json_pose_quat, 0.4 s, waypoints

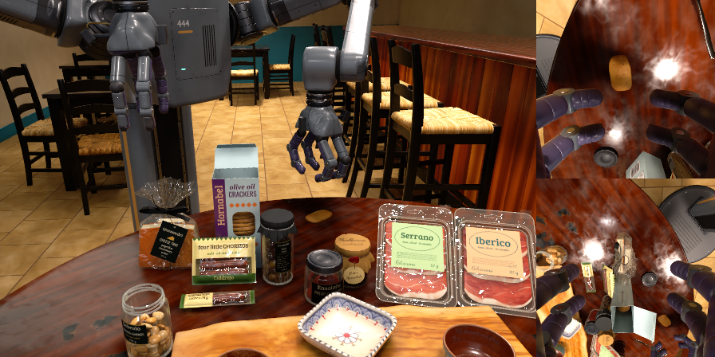R 380 -335 325, 0 0 -100, -71 71 0, 109, tips 22 -64 176, 22 64 176, -22 64 176, -22 -64 176. L 517 28 121, 0 0 -100, 96 -26 0, 48, tips 22 34 158, 22 -33 156, -22 -33 156, -22 34 156. Camera 1095 -758 500, -64 68 -37, 73 68 -2
{"right": {"position": [0.380, -0.335, 0.325], "rotation": [0.001, -0.383, 0.924, 0.002], "gripper": 0.109, "thumb": [0.022, -0.064, 0.176], "index": [0.022, 0.064, 0.176], "middle": [-0.022, 0.064, 0.176], "ring": [-0.022, -0.064, 0.176]}, "left": {"position": [0.517, 0.028, 0.121], "rotation": [0.001, -0.795, -0.607, 0.002], "gripper": 0.048, "thumb": [0.022, 0.034, 0.158], "index": [0.022, -0.033, 0.156], "middle": [-0.022, -0.033, 0.156], "ring": [-0.022, 0.034, 0.156]}}

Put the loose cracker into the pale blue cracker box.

{"right": {"gripper": 0.110, "index": [0.022, 0.065, 0.176], "middle": [-0.022, 0.065, 0.176], "ring": [-0.022, -0.065, 0.176]}, "left": {"position": [0.511, 0.025, 0.056], "rotation": [-0.002, -0.741, -0.671, 0.001], "thumb": [0.022, 0.034, 0.156]}}
